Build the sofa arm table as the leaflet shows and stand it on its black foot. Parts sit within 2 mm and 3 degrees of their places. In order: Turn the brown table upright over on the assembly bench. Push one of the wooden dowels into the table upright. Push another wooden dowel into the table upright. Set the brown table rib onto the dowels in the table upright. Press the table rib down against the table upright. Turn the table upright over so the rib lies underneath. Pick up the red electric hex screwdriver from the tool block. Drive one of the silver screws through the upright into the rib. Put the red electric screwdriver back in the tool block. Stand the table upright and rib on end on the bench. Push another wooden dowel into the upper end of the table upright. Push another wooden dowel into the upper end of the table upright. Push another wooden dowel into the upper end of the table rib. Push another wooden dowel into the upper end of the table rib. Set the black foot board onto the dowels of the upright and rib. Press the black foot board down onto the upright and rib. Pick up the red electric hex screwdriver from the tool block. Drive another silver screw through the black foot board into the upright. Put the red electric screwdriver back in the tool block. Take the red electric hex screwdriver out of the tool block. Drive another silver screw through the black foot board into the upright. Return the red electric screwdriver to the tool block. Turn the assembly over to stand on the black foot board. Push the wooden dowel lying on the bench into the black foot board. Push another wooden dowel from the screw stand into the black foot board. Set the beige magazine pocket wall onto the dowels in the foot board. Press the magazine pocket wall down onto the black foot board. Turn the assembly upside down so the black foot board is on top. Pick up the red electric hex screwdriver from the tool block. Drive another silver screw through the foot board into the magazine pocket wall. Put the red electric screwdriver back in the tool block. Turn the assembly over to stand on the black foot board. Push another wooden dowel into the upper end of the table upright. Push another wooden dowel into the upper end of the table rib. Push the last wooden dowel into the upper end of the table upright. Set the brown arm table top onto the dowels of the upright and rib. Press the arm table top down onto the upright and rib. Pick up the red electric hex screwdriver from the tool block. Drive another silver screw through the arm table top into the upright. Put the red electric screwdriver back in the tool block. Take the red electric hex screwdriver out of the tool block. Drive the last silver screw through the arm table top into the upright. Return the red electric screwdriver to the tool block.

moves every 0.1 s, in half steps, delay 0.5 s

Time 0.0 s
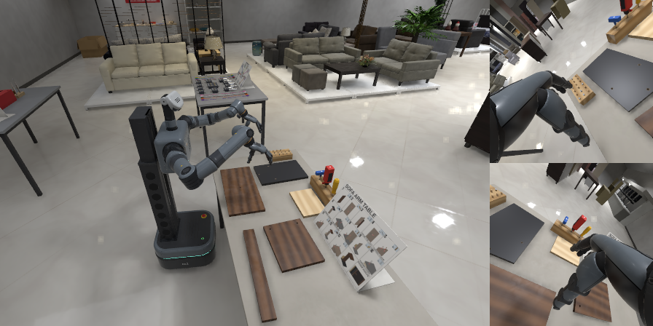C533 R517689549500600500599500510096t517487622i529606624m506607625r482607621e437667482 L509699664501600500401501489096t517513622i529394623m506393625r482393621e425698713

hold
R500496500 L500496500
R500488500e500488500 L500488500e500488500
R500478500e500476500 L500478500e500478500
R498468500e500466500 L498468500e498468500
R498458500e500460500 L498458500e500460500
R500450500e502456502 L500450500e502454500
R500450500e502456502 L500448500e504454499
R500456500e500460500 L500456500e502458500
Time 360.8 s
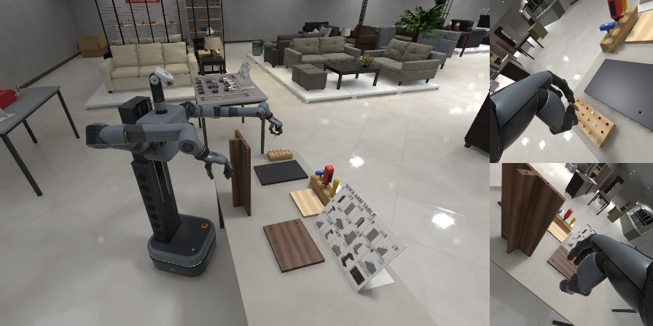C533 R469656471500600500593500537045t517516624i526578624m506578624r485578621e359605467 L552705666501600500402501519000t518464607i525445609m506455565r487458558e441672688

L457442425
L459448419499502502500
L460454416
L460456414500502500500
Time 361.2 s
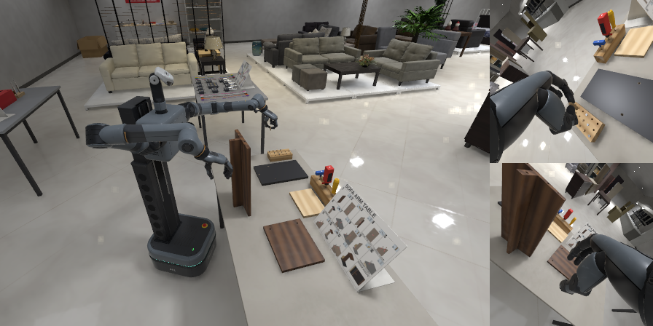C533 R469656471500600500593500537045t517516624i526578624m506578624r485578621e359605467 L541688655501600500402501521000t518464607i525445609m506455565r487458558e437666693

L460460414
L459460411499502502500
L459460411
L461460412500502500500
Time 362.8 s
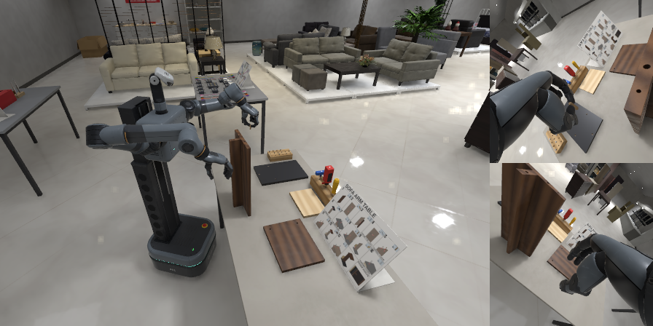C533 R469656471500600500593500537045t517516624i526578624m506578624r485578621e359606467 L505649580500600500403500526000t518464607i525445609m506455565r487458558e467646668

L475500449e506480458
L489504474498502499500e505498476
L498502493
hold
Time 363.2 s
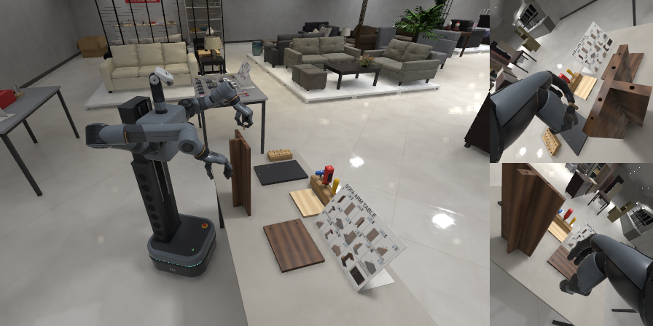C533 R469656471500600500593500537045t517516624i526578624m506578624r485578621e359605467 L496641561500600500404500527000t518464607i525445609m506455565r487458558e472630654

hold
L496508501
L496516501
L498516501
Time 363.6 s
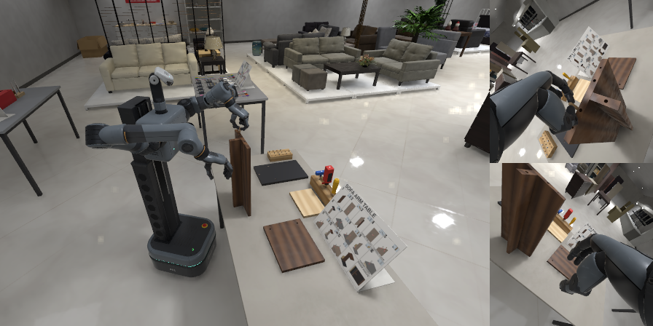C533 R469656471500600500593500537045t517516624i526578624m506578624r485578621e359605467 L492640551500600500404500528000t518464607i525445609m506455565r487458558e473623644

L499512502
L500512500
L498510499
hold
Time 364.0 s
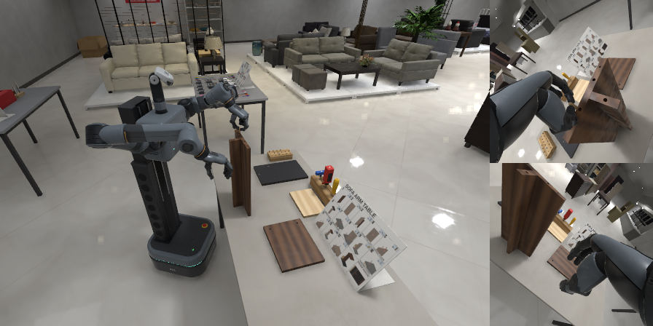C533 R469656471500600500593500537045t517516624i526578624m506578624r485578621e359605467 L491641551500600500404500528000t518464607i525445609m506455565r487458558e473624645

hold
Lt501498499i500503498
L500500500t500499500i500501500
Lt500501500i500499500
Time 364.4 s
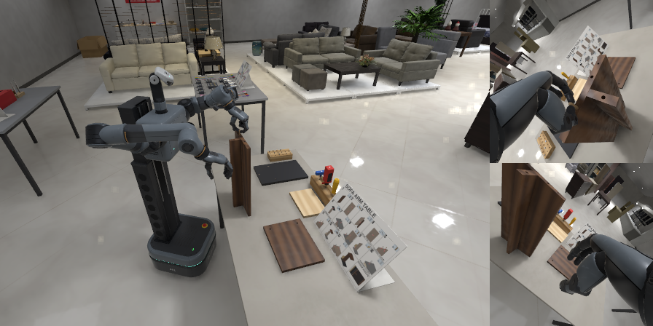C533 R469656471500600500593500537045t517516624i526578624m506578624r485578621e359605467 L491644551500600499404500528000t518464607i525445608m506455565r487458558e473625646

L500498500t500502500
L499488502t500502500i500498500
L498478501501500498500t500503500i500497500
L490478505498500493500t500505500i500494500m500500501r500500501
L483484510498500487500t500504500m500501505r500501504
L482496511496500486500m500501507r500501505
L485506510496500491500m500501507r500501505
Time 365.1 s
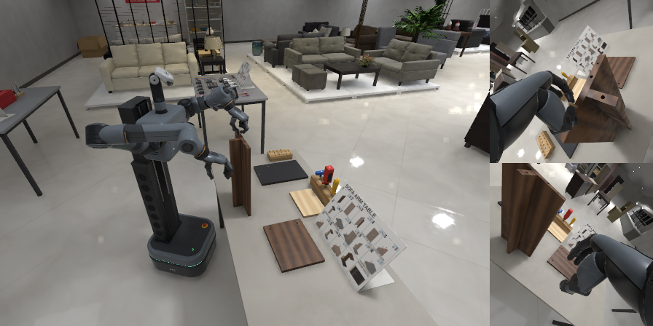C533 R469656471500600500593500537045t517516624i526578624m506578624r485578621e359605467 L491644551500600500404500528000t517466607i525444609m506455565r487458558e473625645

L492514506499500496500r500501504
L498518501m500500503r500500503
L500520500500500500500r500500502
L500524500
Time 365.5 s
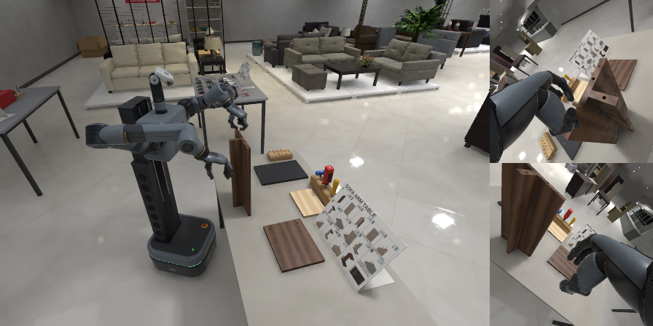C533 R469656471500600500593500537045t517516624i526578624m506578624r485578621e359605467 L489640553507600498404507528006t517470607i525438609m506456568r487459561e473624647

L500528500i500499502r500500501
L500532500i500499503
L500536500i500498504
L500540500i500498505
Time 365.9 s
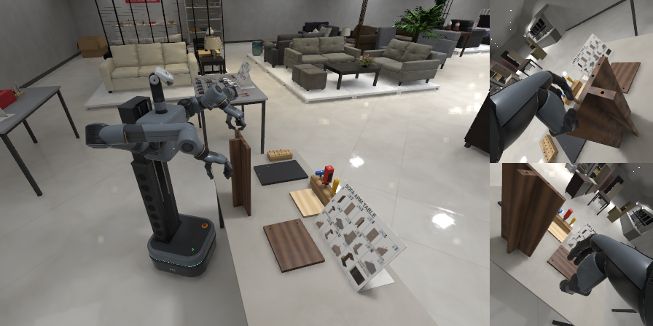C533 R469656471500600500593500537045t517516624i526578624m506578624r485578621e359605467 L488642554511599497404511527007t517470607i525438607m506456574r487460566e473625649

L500544500i500497506
L500548500i500497507
L500546500i500496507
Li500496508
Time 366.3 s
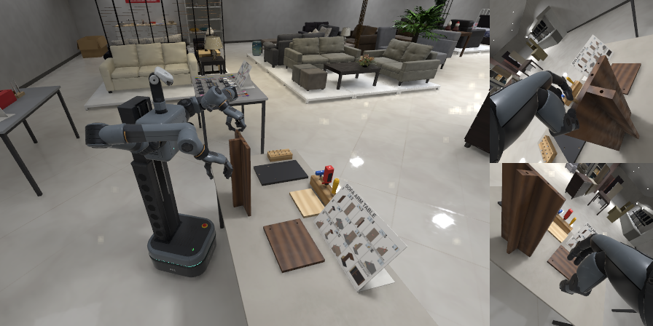C533 R469656471500600500593500537045t517516624i526578624m506578624r485578621e359605467 L488644554512599495405513527007t517470607i525438606m506456575r487460567e473627649

L502542501i500495509
hold
L502540501i500494510
L502530501
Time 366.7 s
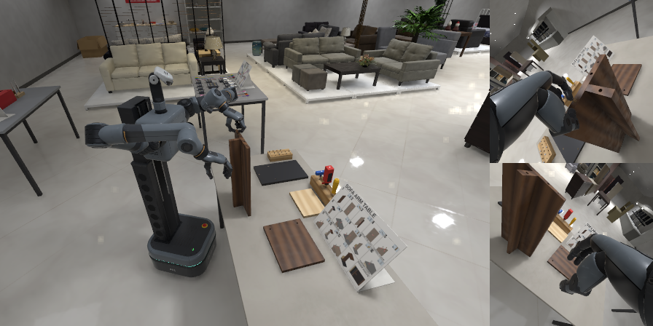C533 R468656471500600500593500537045t517516624i526578624m506578624r485578621e359605467 L488645553513599494405514527007t517470607i525438605m506456575r487460567e473627650

L502518501
L502508499
L504496499
L504478499e498482493
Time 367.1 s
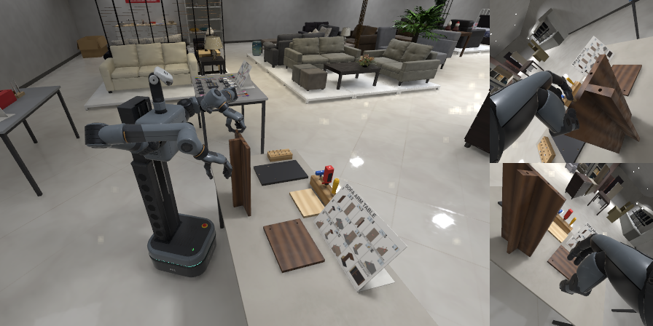C533 R468656471500600500593500537045t517516624i526578624m506578624r485578621e359605467 L488645554513599494405515527007t517470607i525438606m506456575r487460567e473628650

L508466502501498502500t500499500i500498502e495476496
L526492524500490506500i500503496
L550532552497484510500i500505494
L565554564495480511500
